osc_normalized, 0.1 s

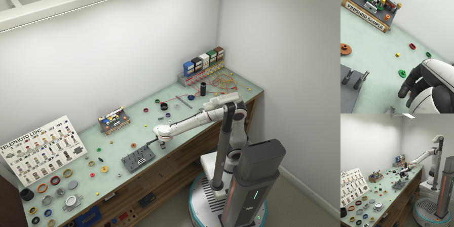R 283 446 846, 4 -4 -100, 99 13 3, 28, tips 23 32 155, 23 101 157, 9 62 106, -14 57 94, -30 55 84. Base. Camera -673 519 2110, 69 -12 -72, -23 -97 -7

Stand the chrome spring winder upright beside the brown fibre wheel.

[-0.010, -0.002, -0.007, 0.016, 0.014, -0.073, 0.60, 0.000, 0.000, 0.000, 0.000, 0.000, 0.000, 0.000, 0.000, 0.000, 0.000, 0.000, 0.000, 0.000, 0.000, 0.000, 0.000, 0.000, 0.000]
